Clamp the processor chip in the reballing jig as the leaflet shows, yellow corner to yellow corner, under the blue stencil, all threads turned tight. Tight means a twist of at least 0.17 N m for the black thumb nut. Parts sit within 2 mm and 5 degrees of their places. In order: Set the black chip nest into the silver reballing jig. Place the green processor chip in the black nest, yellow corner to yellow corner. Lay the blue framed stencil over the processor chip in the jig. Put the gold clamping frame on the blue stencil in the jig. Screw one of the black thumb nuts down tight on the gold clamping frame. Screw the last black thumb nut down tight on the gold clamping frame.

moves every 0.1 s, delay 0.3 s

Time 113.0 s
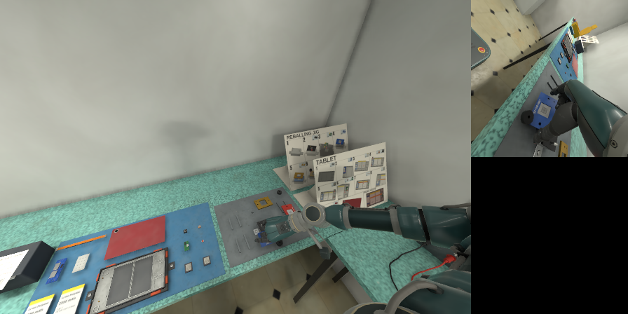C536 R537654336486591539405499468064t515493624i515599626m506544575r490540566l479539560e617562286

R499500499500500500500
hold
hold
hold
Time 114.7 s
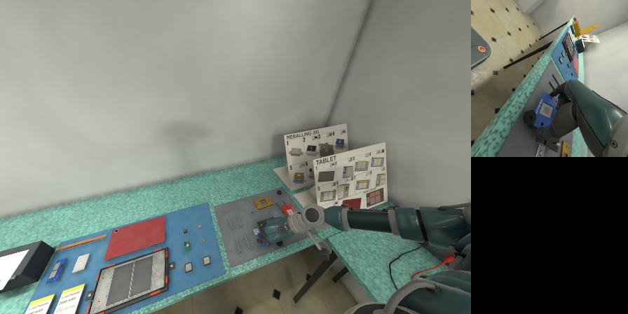C536 R537655336487591540405500469050t515502625i515591627m506544571r490540563l479539557e616562287

Rm500500497r500501497l500500498
R498499499
R498498500m500501497l500501498
R498497502
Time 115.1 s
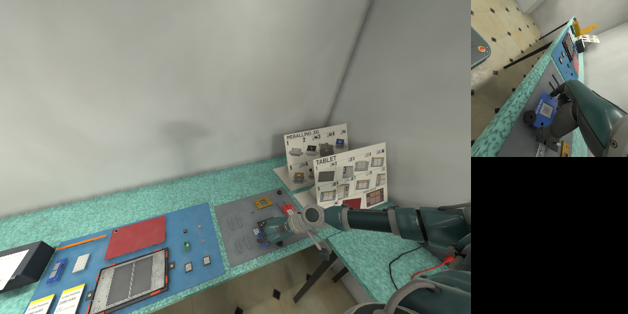C536 R537655336487591540405500469050t515502625i515591627m506544566r490540559l479540553e616562287

R498496503r500501499
R497494502
R497492501
R498491500r499501499l500501500
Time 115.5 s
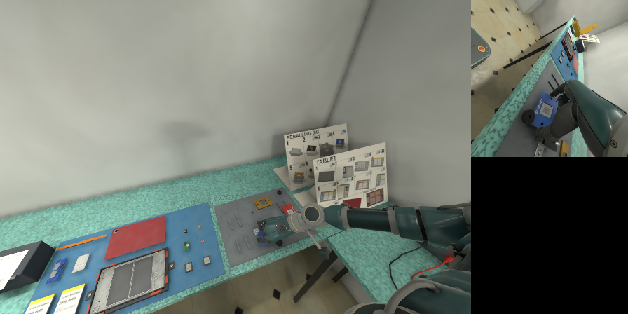C536 R537655337487591540405500469050t515502625i515591627m506545563r490541557l478541551e616563287

R499491499
R499491500
R499490502499500499500
R498489509494500498500
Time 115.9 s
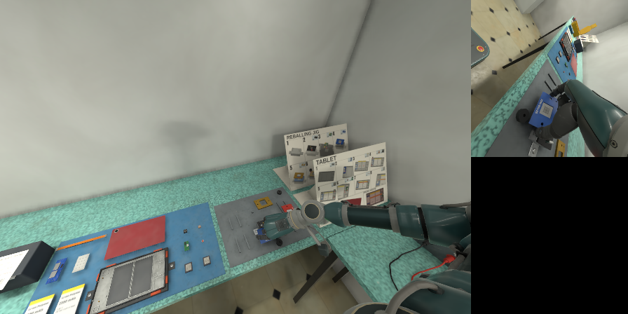C536 R537652338487591540405500469050t515502625i515591627m506545563r490542556l478542551e617562287

R497488519485499495500
R496489525479499492500
R497492527477500491500
R497496526476500491500e473523536
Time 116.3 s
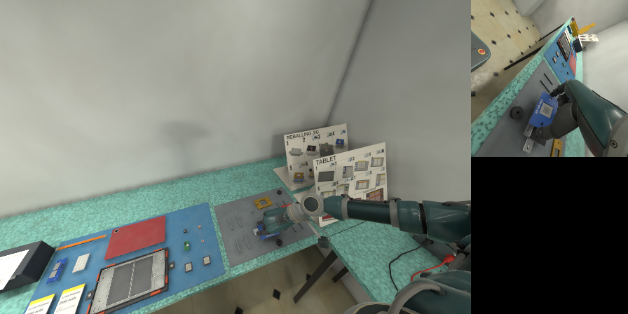C536 R536648341488593534405499469050t515502625i515591627m506545563r490543556l478542551e616561287

R497498524476500492500
R497498519480499493500
R498500511486499494500
R499501505492500496500
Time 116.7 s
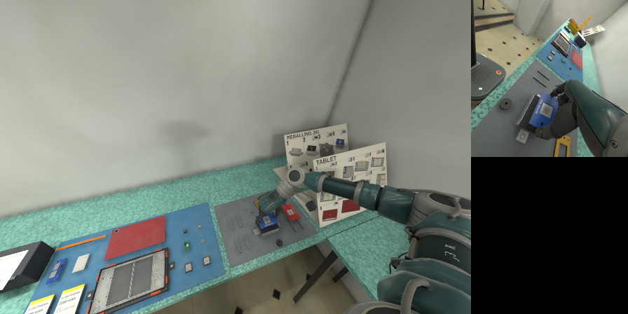C536 R536645351499600500405499469050t515502625i515591627m506545563r490543556l478542551e608572299

hold
hold
hold
hold
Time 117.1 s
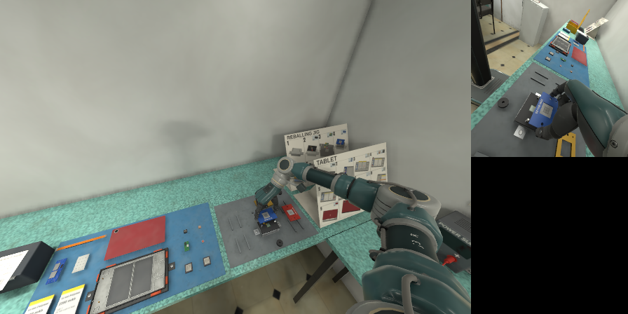C537 R536646354506598481405499469050t515502625i515591627m506545563r490543556l478542551e598577309

Rt500525499i502477500
R499499499
hold
hold
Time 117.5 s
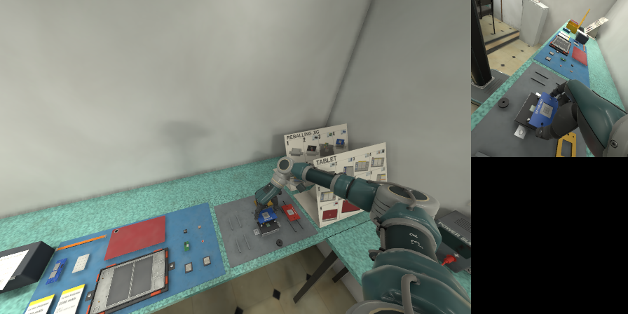C536 R536646354506598481405500469050t515502625i515591627m506545563r490543556l478542551e597578310

R501500494
R502501490500501500500
R503502487
R503502486500502500500
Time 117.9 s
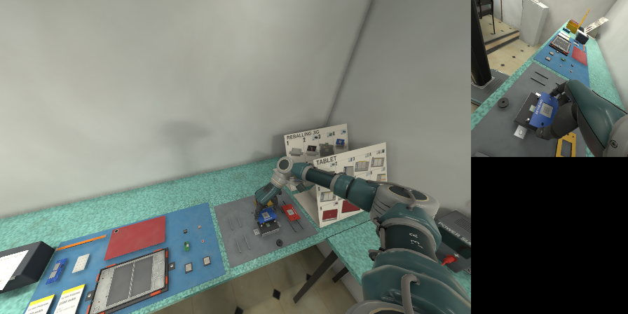C537 R536646354506598481405500469050t514503625i516591627m506545563r490543556l478542551e597578310

R502502488
R501502491
R501502495t503525499
hold
